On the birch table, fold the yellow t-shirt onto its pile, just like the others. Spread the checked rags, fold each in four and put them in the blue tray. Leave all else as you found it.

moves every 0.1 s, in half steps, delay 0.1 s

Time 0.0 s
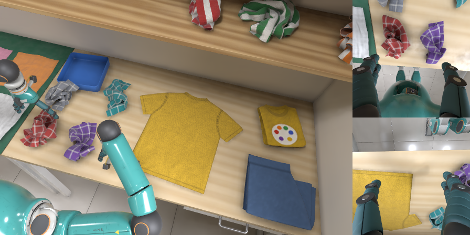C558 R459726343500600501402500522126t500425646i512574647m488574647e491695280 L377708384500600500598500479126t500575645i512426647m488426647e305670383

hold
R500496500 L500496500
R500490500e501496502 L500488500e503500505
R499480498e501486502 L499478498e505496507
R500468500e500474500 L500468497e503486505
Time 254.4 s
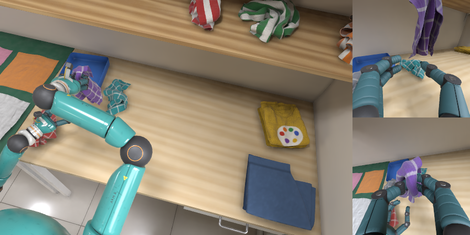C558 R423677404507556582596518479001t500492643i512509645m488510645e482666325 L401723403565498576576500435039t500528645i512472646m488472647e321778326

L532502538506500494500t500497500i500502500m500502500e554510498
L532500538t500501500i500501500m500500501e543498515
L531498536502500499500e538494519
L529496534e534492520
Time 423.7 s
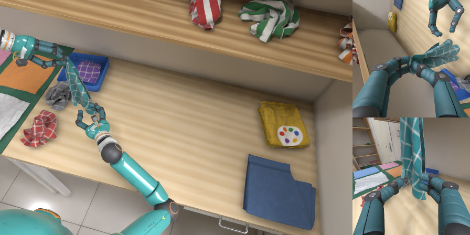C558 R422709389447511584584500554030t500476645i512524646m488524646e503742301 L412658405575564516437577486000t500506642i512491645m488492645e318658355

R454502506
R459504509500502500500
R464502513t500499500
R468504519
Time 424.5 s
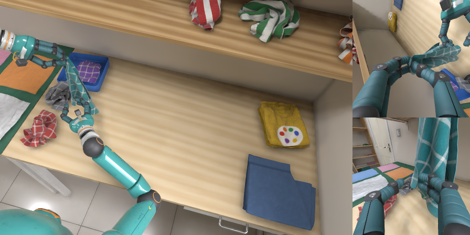C558 R408710398448511585585500552030t500476645i512523646m488523646e488744309 L412658405575564516437577486000t500506642i512491645m488492645e317658355

R490504528
R494502521e495490512
R497502511
hold
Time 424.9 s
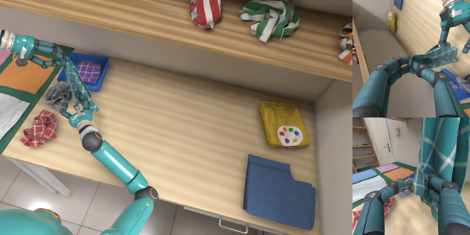C558 R406710402448511585585500552030t500476645i512523646m488523646e487743311 L412658405575564516437577486000t500506642i512491645m488492645e317658355

hold
hold
hold
hold
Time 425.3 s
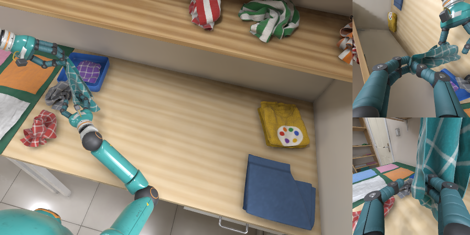C558 R406710402448511585585500552030t500476645i512523646m488523646e487743311 L412658405575564516437577486000t500506642i512491645m488492645e317658355

hold
hold
hold
hold
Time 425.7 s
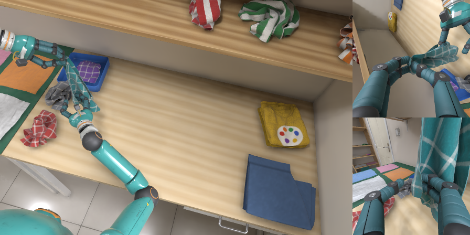C558 R406710402448511585585500552030t500476645i512523646m488523646e487743311 L412658405575564516437577486000t500506642i512491645m488492645e317658355

hold
hold
hold
hold
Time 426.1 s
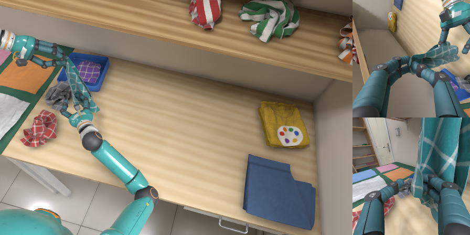C558 R406710402448511585585500552030t500476645i512523646m488523646e487743311 L412658405575564516437577486000t500506642i512491645m488492645e317658355

hold
hold
hold
hold
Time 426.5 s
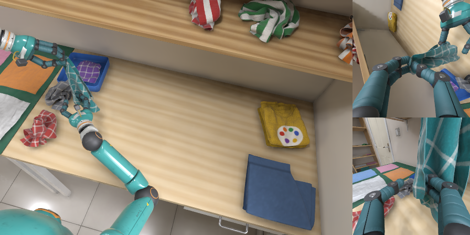C558 R406710402448511585585500552030t500476645i512523646m488523646e487743311 L412658405575564516437577486000t500506642i512491645m488492645e317658355

hold
hold
hold
hold
hold
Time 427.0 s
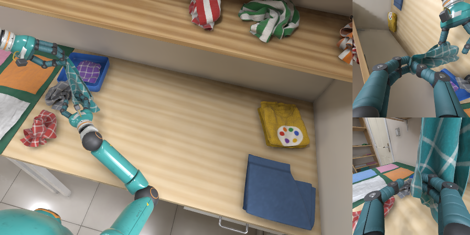C558 R406710402448511585585500552030t500476645i512523646m488523646e487743311 L412658405575564516437577486000t500506642i512491645m488492645e317658355

hold
R501500502t500503500i500497500m500497500
R503500503t500505498i500497499m500497499
Rt500503500i500498500m500498500
R503500501t500504500i500496500m500496500
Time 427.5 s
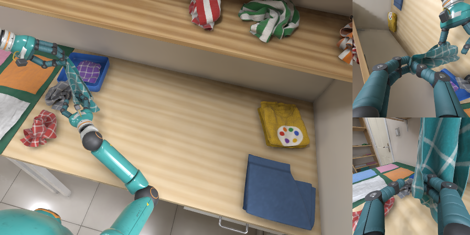C558 R407711403448511585585500552024t500479645i512520646m488521646e487742312 L412658405575564516437577486000t500506642i512491645m488492645e317658355

R503500501m500497501
R505500503t500504501i500493501m500493501
Rt500504500i500496500m500496500
R503500501t500504500i500495500m500494500
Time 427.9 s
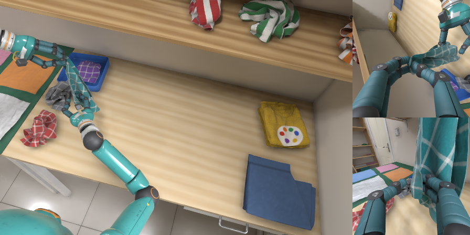C558 R407711403448511585585500552018t500482645i512517646m488517647e488742311 L412658405575564516437577486000t500506642i512491645m488492645e317658355

R503500501t500505500i500495500m500494500
R503500503t500505500i500495500
Rt500505500i500495500m500494500
Rt500505500i500495500m500494500
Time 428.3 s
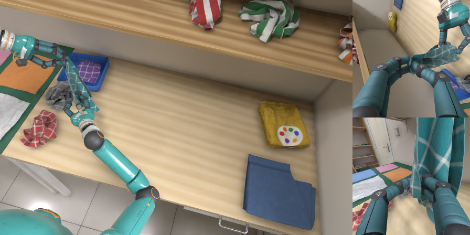C558 R408710404448511585585500552004t500489645i512510647m488510647e488742311 L412658405575564516437577486000t500506642i512491645m488492645e317658355

Rt500505500i500495500m500494500
Rt500505500i500495500m500494500
Rt500505500i500494500m500494499
Rt500506500i500494500
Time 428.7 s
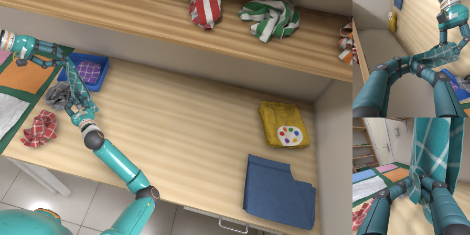C558 R408710404448511585585500552000t500493647i512506648m488505648e488742311 L412658405575564516437577486000t500506642i512491645m488492645e317658355

Rt500511495i500491496m500489495
Rt500523487i500482490m500480490
Rt500532478i500474484m500472484
Rt500531479
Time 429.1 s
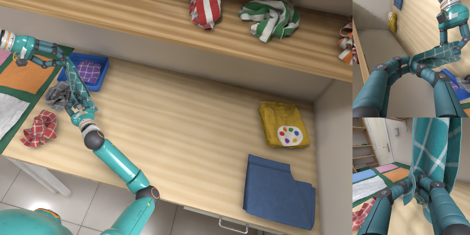C558 R408710404448511585585500552000t500495646i512503647m488503647e488742311 L412658405575564516437577486000t500506642i512491645m488492645e317658355

Ri500476486
hold
hold
hold
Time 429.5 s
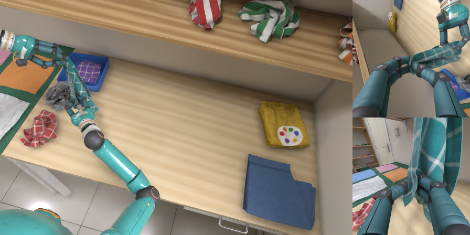C558 R408710404448511585585500552000t500496645i512502647m488502647e488742311 L412658405575564516437577486000t500506642i512491645m488492645e317658355

hold
hold
hold
hold
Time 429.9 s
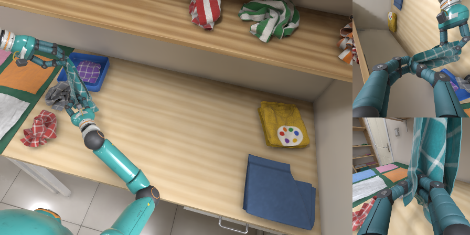C558 R408710404448511585585500552000t500496645i512502647m488502647e488742311 L412658405575564516437577486000t500506642i512491645m488492645e317658355

hold
hold
Lt500478487
hold
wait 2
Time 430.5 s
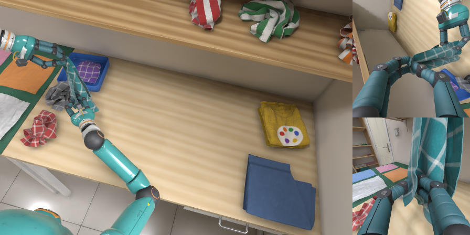C558 R408710404448511585585500552000t500496645i512502647m488502647e488742311 L412658405575564516437577486000t500506642i512491645m488492645e317658355

hold
hold
hold
hold
hold
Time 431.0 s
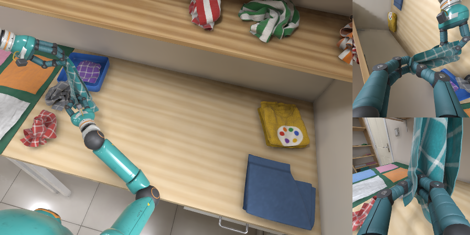C558 R408710404448511585585500552000t500496645i512502647m488502647e488742311 L412658405575564516437577486000t500506642i512491645m488492645e317658355

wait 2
R503500495
R505500488 L500502500
R508498485 L498504501
R508498485499500498500 L497504499502500499500
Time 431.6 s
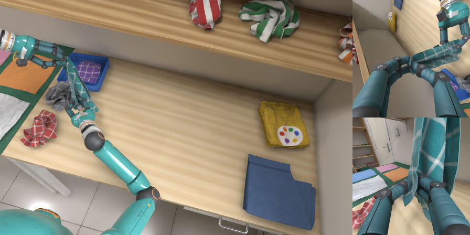C558 R409710402448511585585500552000t500496645i512502646m488502647e489743310 L412658405575564516437577486000t500506642i512491645m488492645e317658355

R508500485499500496500 L496502499
R507498483501498496500 L496502501
R509496482501498496500 L496504501502500499500
R512496484499500496500 L496504501
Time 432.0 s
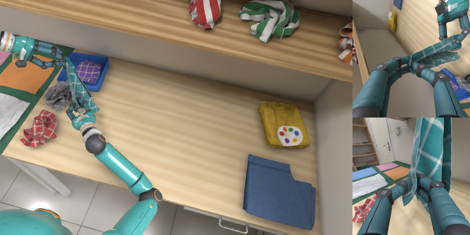C558 R411710398448512584585497553000t500496645i512502646m488502647e492742309 L411659405575564517437577487000t500506642i512491645m488492645e316659354

R512496484498500494500 L494504502503502501500
R512494484499498492500 L494506500504502501500
R514494485499498492500e527480500 L494506500504502501500
R516494484499498492500 L494506502504502501500
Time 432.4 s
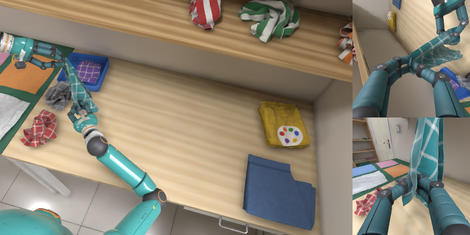C558 R413709395448515584585494553000t500496645i512502646m488502647e495741309 L410660405575564518437577490000t500506642i512491645m488492645e315660354

R519494486499498490500 L494506502504500501500
R520490489499498490500 L492508501504500501500
R521488493499498490500 L490508501506502500500
R523488495498498488500 L490506503506502500500
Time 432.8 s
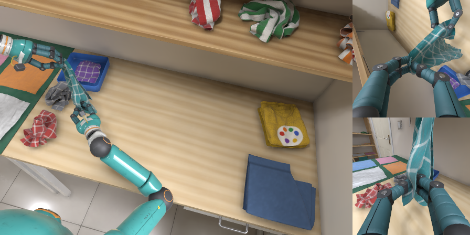C558 R417707392448519583583489554000t500496645i512502646m488502647e501736308 L408662405575563519437577493000t500506642i512491645m488492645e313660354

R527484493499496484500 L490508501506502500500
R531480492498496480500 L488508502508504499500
R534476493496496476500 L484508503510504499500
R534472493496494474500 L484510503511504501500
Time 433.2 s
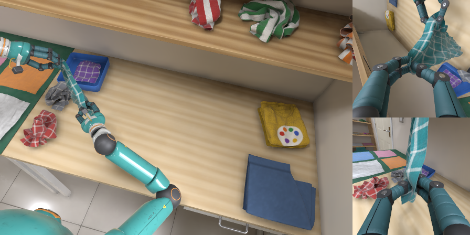C558 R425703391450529582579477556000t500496645i512502646m488502647e509725309 L405663406576562522437578500000t500506642i512491645m488492645e309662352

R534470495497494472500 L484512503513504500500
R534468495497496472500e529426505 L484510503513504500500
R528468495495496472500 L484512503513504500500
R522468497496496474500 L484512503515504500500
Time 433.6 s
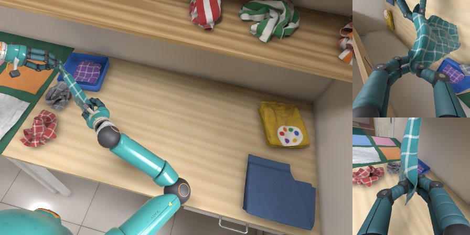C558 R432696389455541579571463560000t500496645i512501646m488502647e516710310 L402666407576560525437577509000t500506642i512491645m488492645e304664350

R519468500496494474500 L484514503515506500500
R516466503496496474500 L486516502515506501500
R514464506496496474500 L486518502515506501500
R515462508496496474500 L486520502516506499500
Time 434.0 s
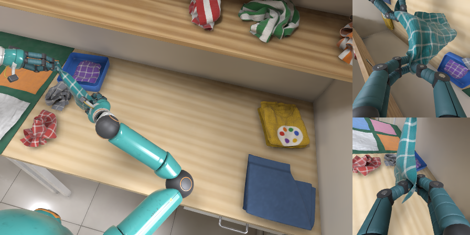C558 R436689390461551577561452563000t500497645i512501646m488502647e515698313 L399669407577557529437575521000t500506642i512491645m488492645e300667348

R514460510498494473500 L486520502516506499500
R513460513498494473500 L486522502517506501500
R512462511496496474500 L488522502517506501500
R510464512496496476500 L490522501517506501500
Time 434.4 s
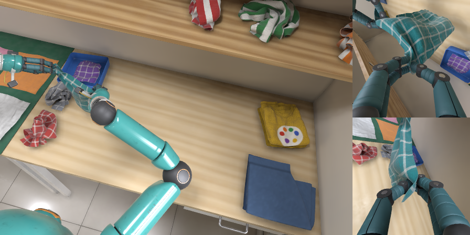C558 R439681392469560574549443566000t500497645i512501646m488502647e512686317 L396674408579553532438572533000t500506642i512491645m488492645e295670345

R508466512497496478500 L492520501517506501500
R506470511498496480500 L494520500517506501500t500480488i500518491m500518491
R503474510498498482500 L498520501516504499500t500485492i500514493m500514493
R501478508499498484500 L500518500515504500500t500487493i500513494m500513494
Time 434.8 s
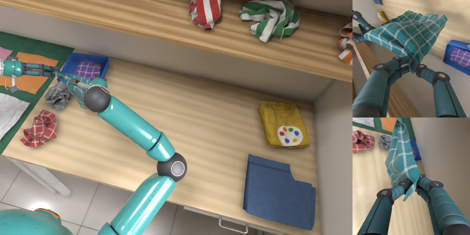C558 R441674394477566572538438569000t500497645i512501646m488502647e507678320 L395678408580548536440567544000t500506642i512491645m488492645e292672343

R498478507500498485500 L500518500513504500500t500491496i500509496m500509496
R497478505498498486500 L500516500513504500500t500502501i500501500m500500499
R498480507498498486500 L501516497511504501500t500508503i500495501m500495501
R498482507500498485500 L501514497511504501500t500511503i500493501m500493501
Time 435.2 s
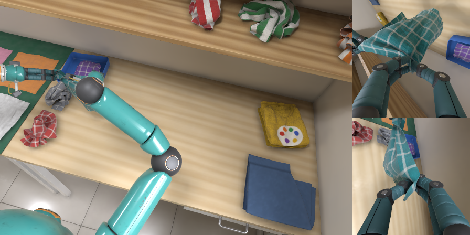C558 R441669395483569570530436570000t500497645i512501646m488503647e503672322 L395682408581545538441562552002t500509644i512490646m488490645e290673342

R496484508500498487500 L502514499511504501500t500511502i500491501m500491501
R496484508499498490500 L502514499511504501500t500506501i500495501m500495501
R496484506499498490500 L501514497510504499500t500505500i500495500m500494500
R496486506499498490500 L501514497510504499500i500496500
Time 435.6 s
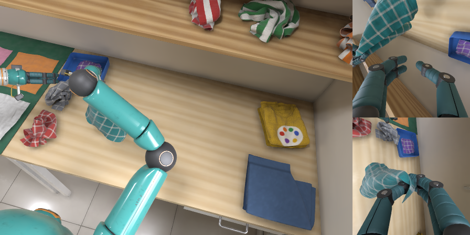C558 R440666397488571570524434571000t500497645i512501646m488503647e499668323 L395685408582542539443558558020t500519646i512482647m488482646e289675341

R496486506499498490500 L501514497511504501500t500505500i500495500m500494500
R496486506499498490500 L501516497511504501500m500496500
R495488504499498490500 L501516497513504500500t500505500i500495500m500496500
R495488504499498492500 L501516497513504500500m500497500
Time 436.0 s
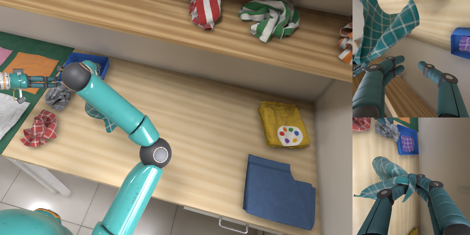C558 R439663398492572569518433572000t500497645i512501646m488503647e495665324 L396688407583539540444552565030t500524646i512477647m488477646e287676340

R495488504499500492500 L501516497513504500500t500503500i500497500m500497500
R494490502499500492500 L499516498513504500500i500498500
R494490502500498494500 L499516498513504500500
R494490502500498494500 L499518496513504500500
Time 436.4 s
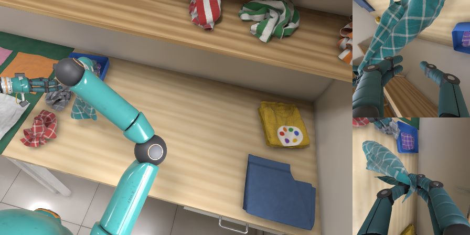C558 R438661398495573568514433573000t500497645i512501646m488503647e492662325 L396691407584535541447546571036t500527646i512474647m488474646e286678339

R496492501500498494500 L498518494513504500500
R496492501500498494500 L496518495515506500500
R494492502498500494500 L496518493517506501500
R494494500498500494500 L494518489517506501500
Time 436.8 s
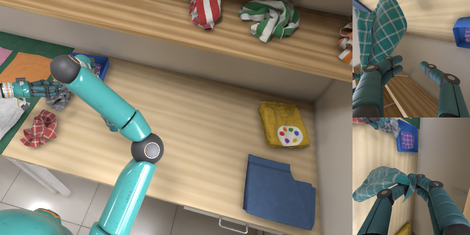C558 R437659398498573568510433573000t500497645i512501646m488503647e489660325 L395695405586530541449537578036t500527646i512474647m488474646e284680337

R496494499 L494518487517506501500
R496492501501498496500 L494520487517506501500
R496494501500498494500 L494520487516506499500
R494496502 L493520485516506499500
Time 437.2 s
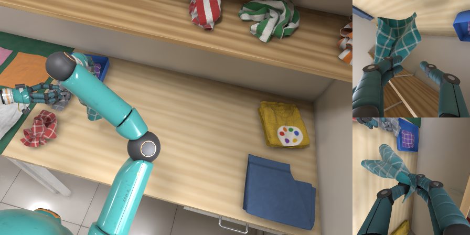C558 R436657399500574568507433574000t500497645i512501646m488503647e487658325 L394699403588525541453527584036t500527646i512474647m488474646e282683335

R494496502499500496500 L493518485517506501500
R496494501 L491516486517506501500
R496494501501500496500 L493518485515506500500
R498496501 L493518485515506500500
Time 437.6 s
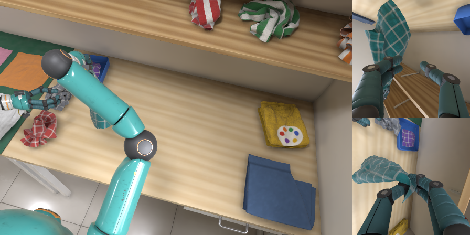C558 R435656399502574567505433574000t500497645i512501646m488503647e485657326 L392703400589520540456516588036t500527646i512474647m488474646e279688332

R496496501 L494516487515506500500
R498498501499500498500 L492516488515504501500
R496498501 L493514490513504500500
R496498499499498498500 L494512489513504500500
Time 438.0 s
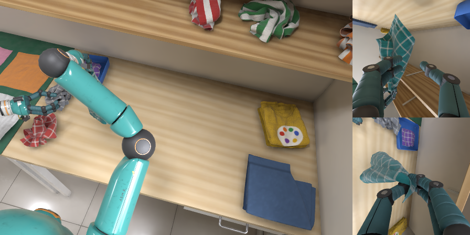C558 R435656399502574567505433574000t500497645i512501646m488503647e484656326 L390706397591516539459506591036t500527646i512474647m488474646e277695329

L495512491511504501500
R498498501499500498500 L495510491510504499500
L496506495
hold
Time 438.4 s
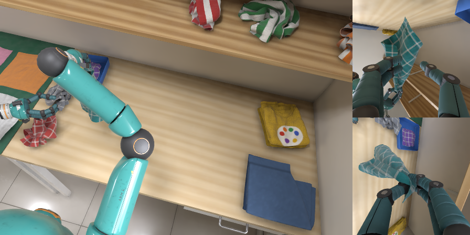C558 R434655399503574567504433574000t500497645i512501646m488503647e483656326 L389708395591513538462500592036t500527646i512474647m488474646e276702327

L500500500
hold
hold
hold
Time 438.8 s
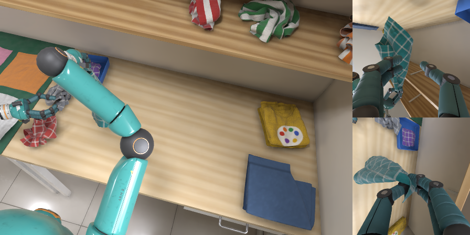C558 R434655399503574567504433574000t500497645i512501646m488503647e483655326 L389708395592513538462500592036t500527646i512474647m488474646e276702327

hold
hold
hold
hold
